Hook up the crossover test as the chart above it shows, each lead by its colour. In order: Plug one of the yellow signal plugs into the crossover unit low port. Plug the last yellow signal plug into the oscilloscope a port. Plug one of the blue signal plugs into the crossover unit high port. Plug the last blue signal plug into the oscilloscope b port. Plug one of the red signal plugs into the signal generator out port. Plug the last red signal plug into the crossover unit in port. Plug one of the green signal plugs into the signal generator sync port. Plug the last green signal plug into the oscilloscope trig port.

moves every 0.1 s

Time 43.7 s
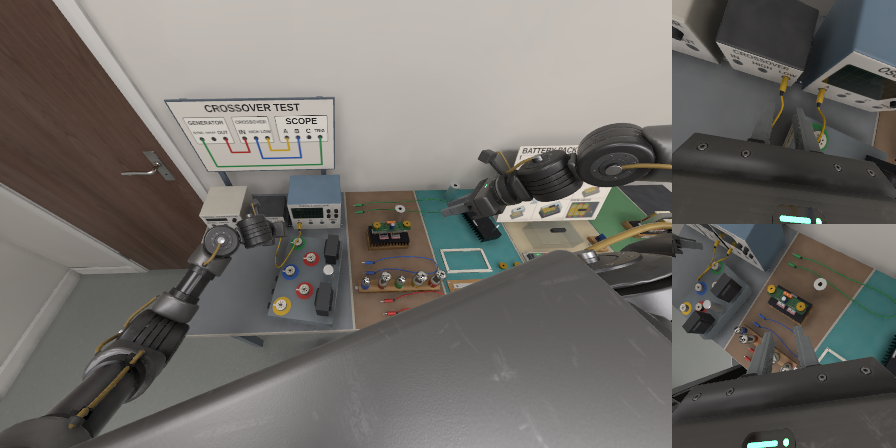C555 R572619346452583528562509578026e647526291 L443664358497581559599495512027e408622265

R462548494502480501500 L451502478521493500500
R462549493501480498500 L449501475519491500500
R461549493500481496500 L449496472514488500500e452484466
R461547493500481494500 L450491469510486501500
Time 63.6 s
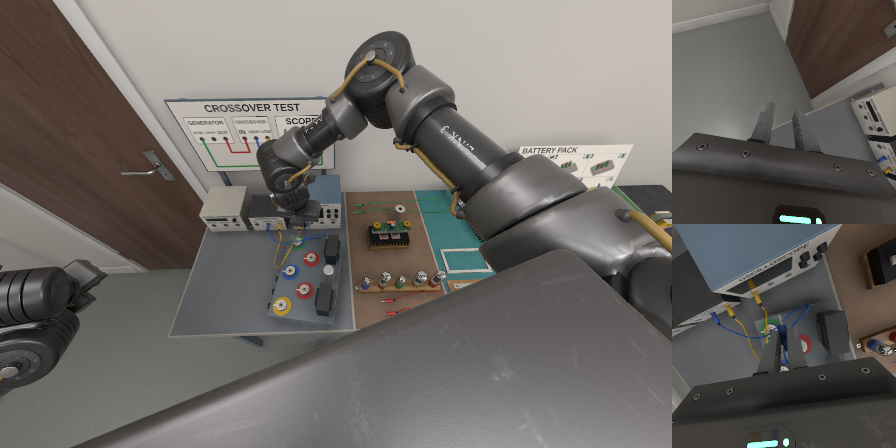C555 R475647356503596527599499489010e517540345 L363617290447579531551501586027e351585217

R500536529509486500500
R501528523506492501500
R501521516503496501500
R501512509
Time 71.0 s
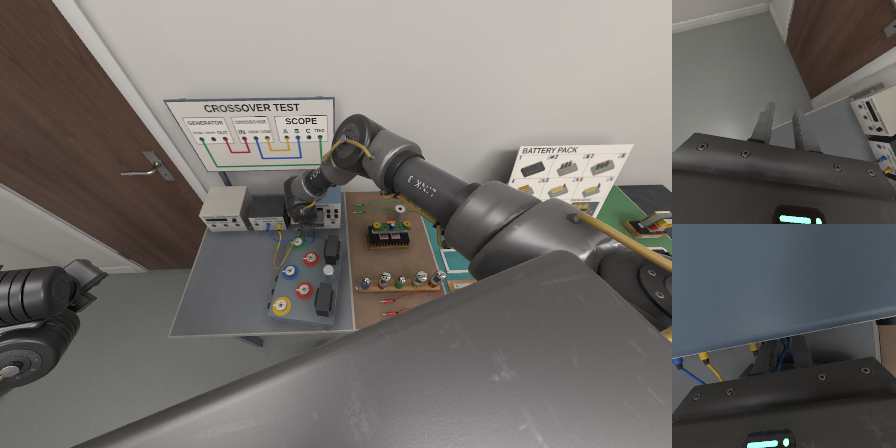C555 R474679374498594535600500506020e512564341 L363617290447579531551501586027e350585217

hold
hold
R501498500
R502488494500502500500e506493505
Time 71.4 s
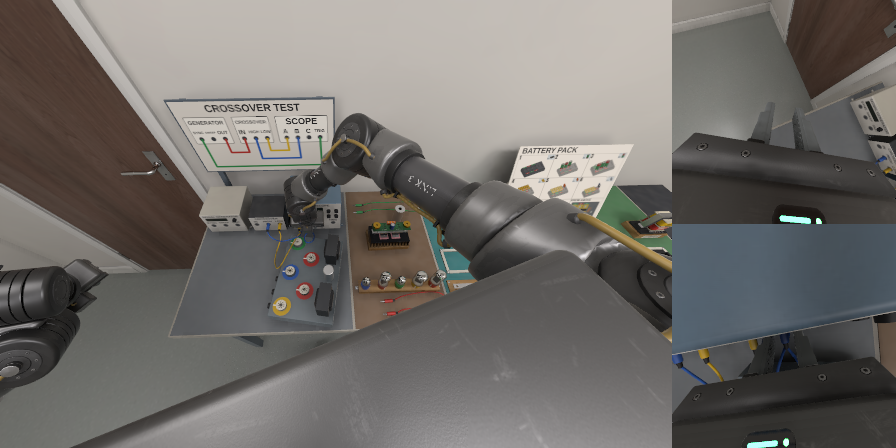C555 R474678373498594535600500505026e513564341 L363617290447579531551501586027e351585217

R504476487500505500500e509484508
R507465479499514499500e507476507
R511460472498524499500e501475504
R513464470498531498500e501486502
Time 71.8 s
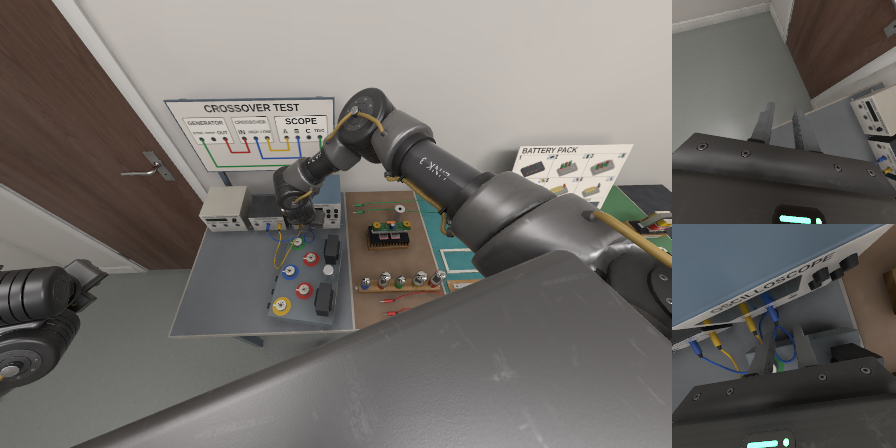C555 R477663364507594533598499481026e515556344 L363617290447579531551501586027e350585217

R515471472498534498500e501495501
R517478474498537498500e497496499
R518483476498537498500e496492498
R518486476498538499500e495489499
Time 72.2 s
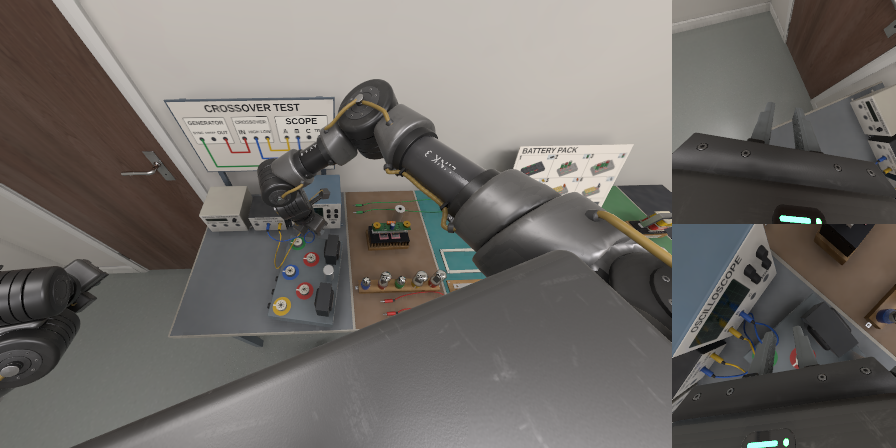C555 R484655353523595522576496435026e515553344 L363617290447579531551501586027e351585217

R518488477498537499500e498487500
R518489477497537499500e503486502
R518490478498537500500e509488505
R519493478498537500500e514490506
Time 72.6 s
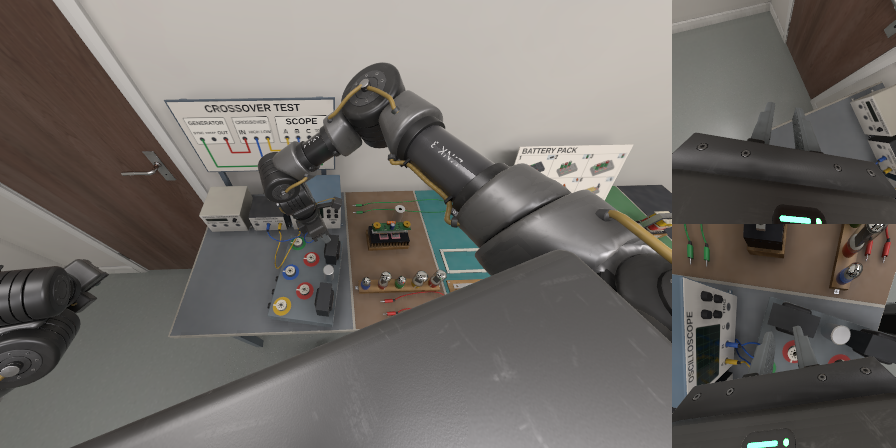C555 R492650344531595505533494406026e517547345 L363617290447579531551501586027e351585217

R518494479498537501500e521494510 L501499500
R518494479499537501500
R518496478499537500500
R518497478499537500500
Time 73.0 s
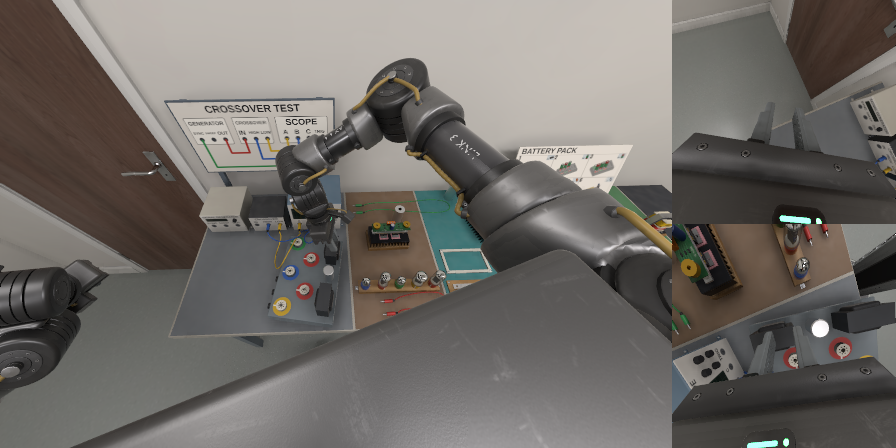C555 R499649335528595487481493402026e527547350 L363618290447579531551501586027e350585217

R518499479500537500500e534504511
R519500479500537500500e535499510
R518501479500537500500
R518502479500537499500
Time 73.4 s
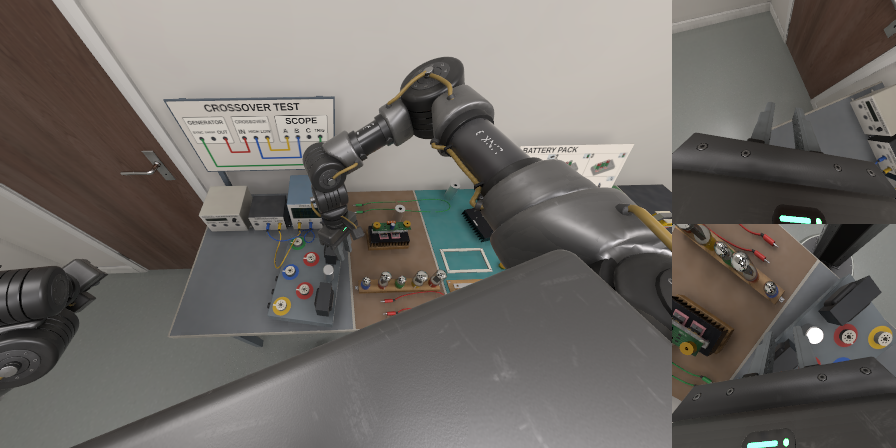C555 R507648327518595475434493425026e542548354 L363617290447579531551501586027e350585217

R519504479500537499500
R520505480500537499500 L500500500
R520507480500537499500
R519508481499536499500
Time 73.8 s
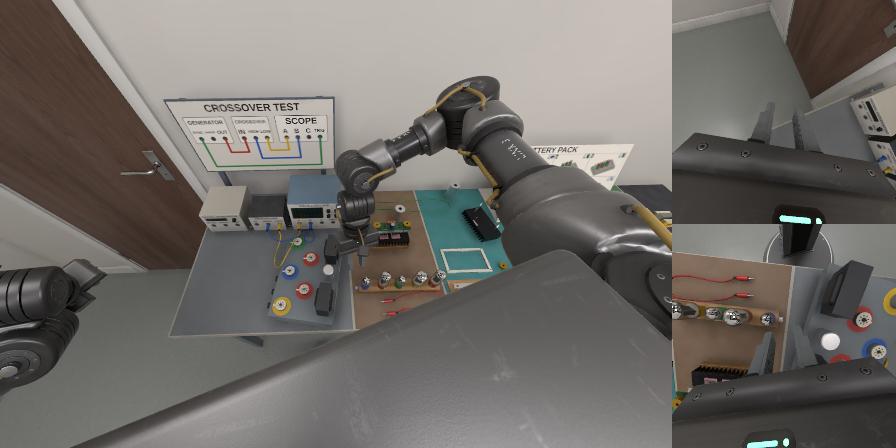C555 R515650318505595470405495469026e561555355 L363617290447579531551501586027e350585217

R519509482499536499500
R520510482499537499500
R520511482499537499500
R521512482499536499500
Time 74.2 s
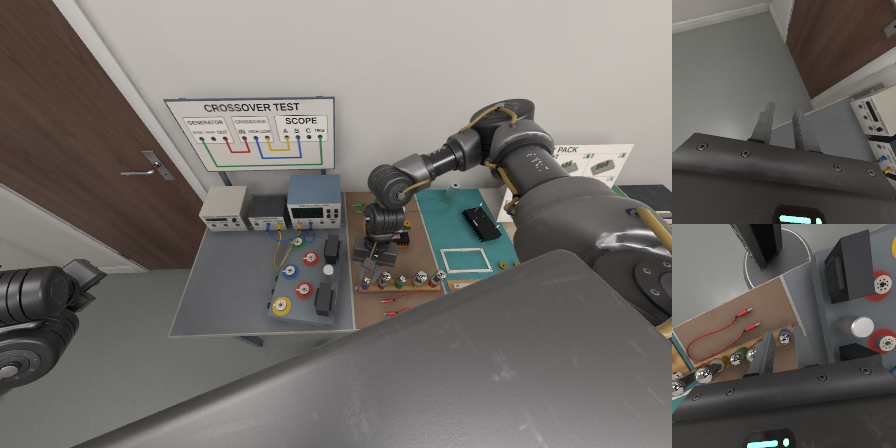C555 R523655311490595470402496521026e580563352 L363617290447579531551501586027e350585217

R521513483498536500500
R520514483498536500500
R520515483499536500500
R521517483499536500500
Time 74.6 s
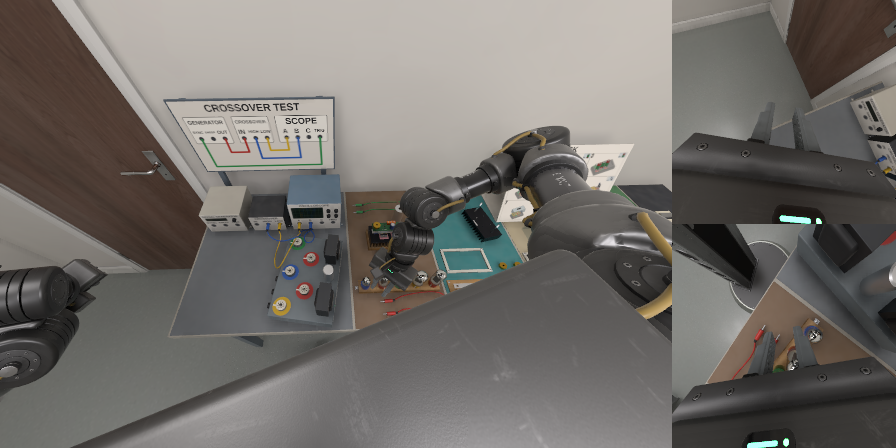C555 R532661304476594477426497567026e599571343 L363617290447579531551501586027e350585217

R521518484498536500500e542516470
R520521484498536501500e541516466
R519523485499535501500e538517464
R518526487499531501500e533517465
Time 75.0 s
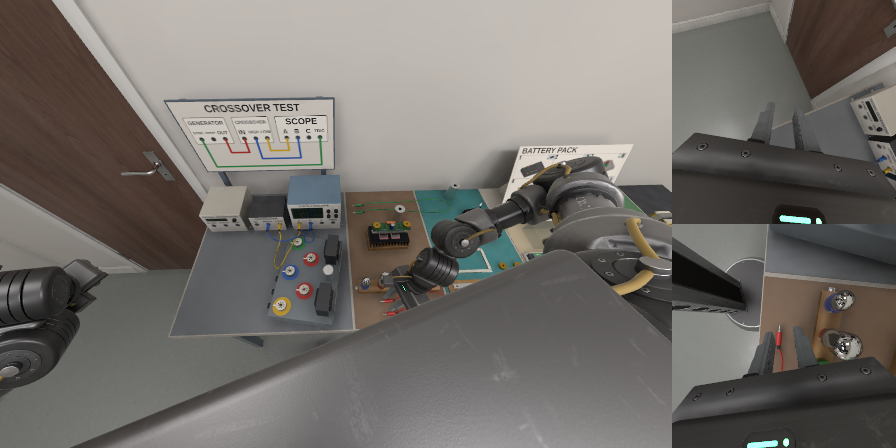C555 R540670298467594490469499595026e615578330 L363617290447579531551501586027e350585217

R515526489499525501500
R510525493500517501500
R505521497500509501500
R502513499
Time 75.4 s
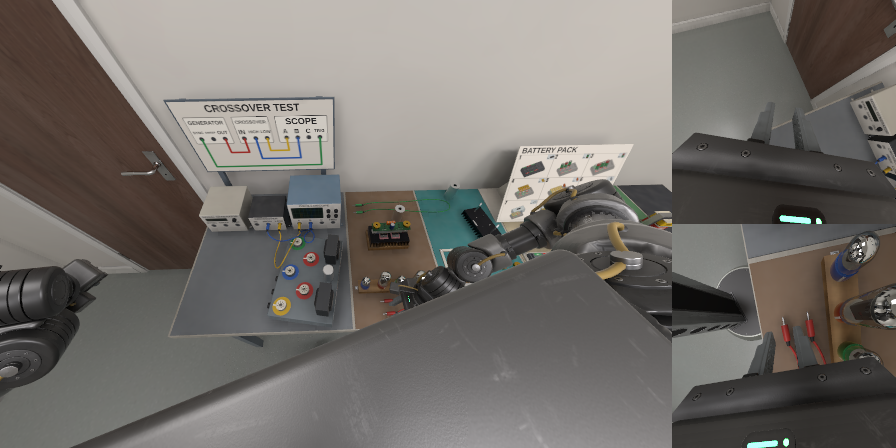C555 R544680295464593497490500600026e622584320 L363617290447579531551501586027e350585217

R500505500500501500500
R500501500
hold
R501501499
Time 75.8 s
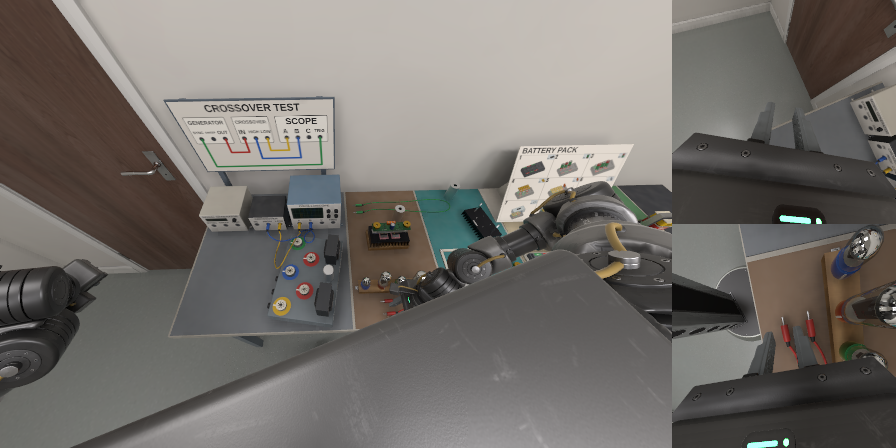C555 R544680295465593497491500600026e623585320 L363617290447579531551501586027e350585217

R502508500
R503515500
R503517500
R503515500
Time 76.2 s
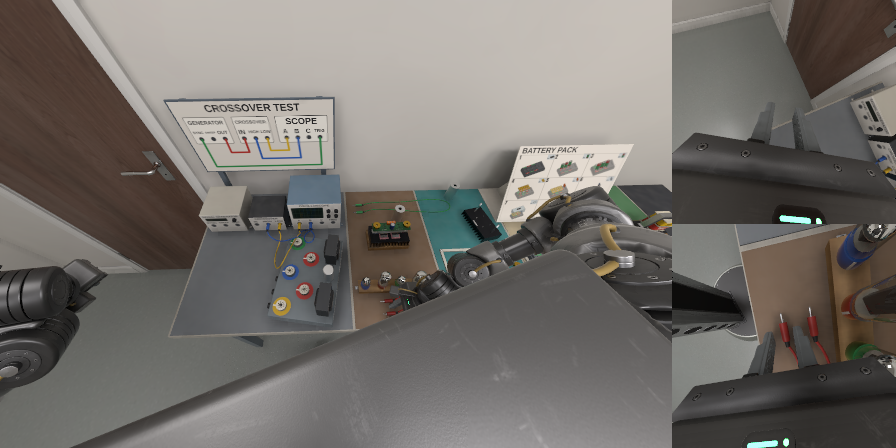C555 R545686295465594497491500600026e622587319 L363617290447579531551501586027e350585217

R501511500
R500507500500501500474
hold
R500502500500500500500
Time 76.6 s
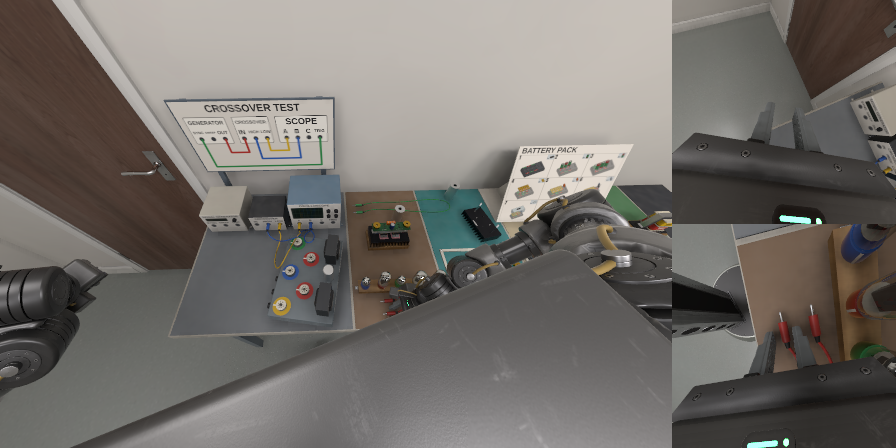C555 R545688295465593497491500600017e622589318 L363617290447579531551501586027e350585217

hold
hold
hold
hold
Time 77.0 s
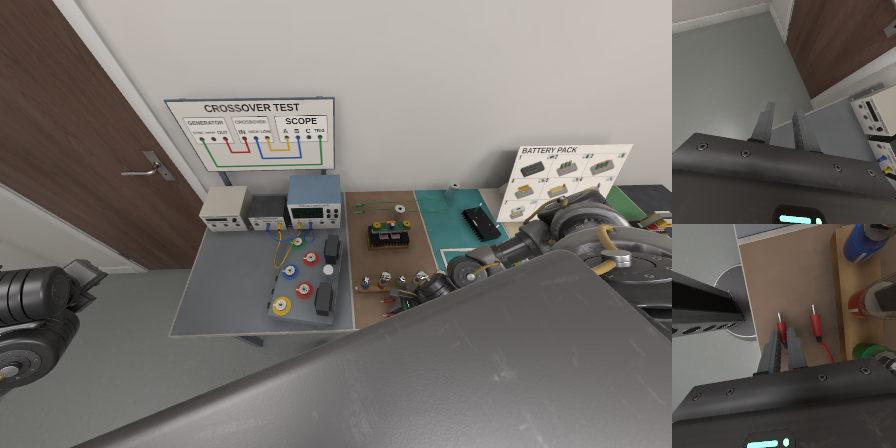C555 R545688295464593497491500600010e622589318 L363617290447579531551501586027e350585217

hold
hold
R500490502500499501500
R500475501500498503500
R499458497498493507500
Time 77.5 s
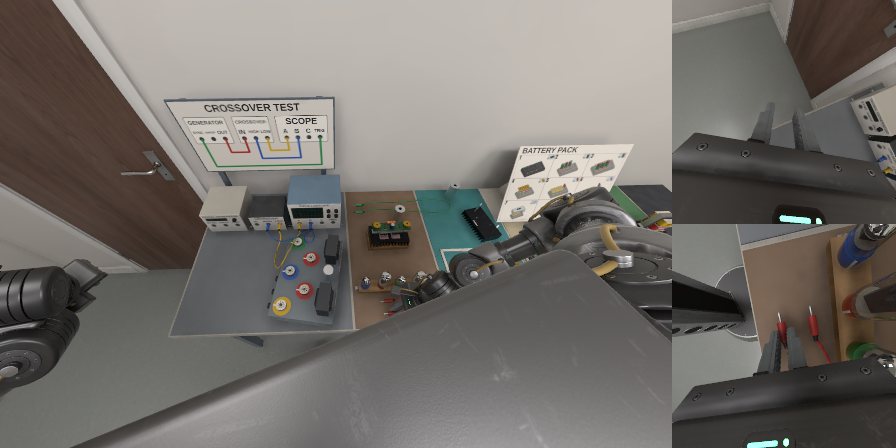C555 R545684295463593496489500599010e624586318 L363617290447579531551501586027e350585217

R499447492496488512500
R500444490494483516500
R500448488492480519500 L501500500
R499453488490477520500
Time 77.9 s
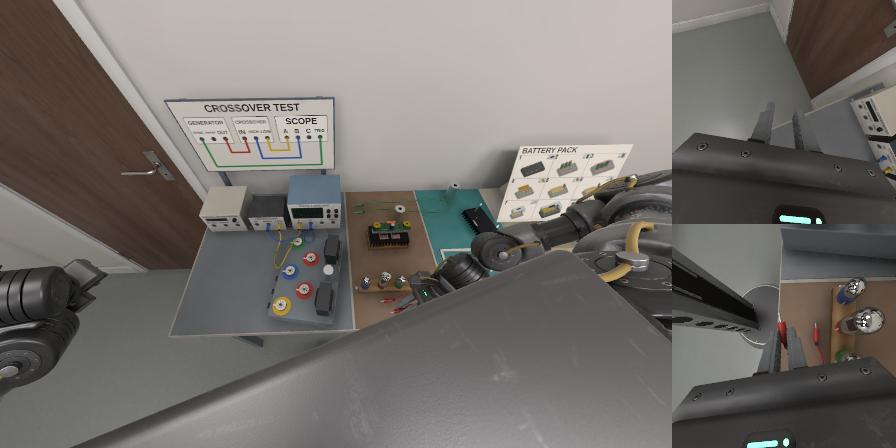C555 R545662292447582480468503595010e634570314 L363617290447579531551501586027e350585218

R499456488488476519500e507477499 L500500501
R499457488487475518500e498485507
R499458488486474517500
R499459488486473515500
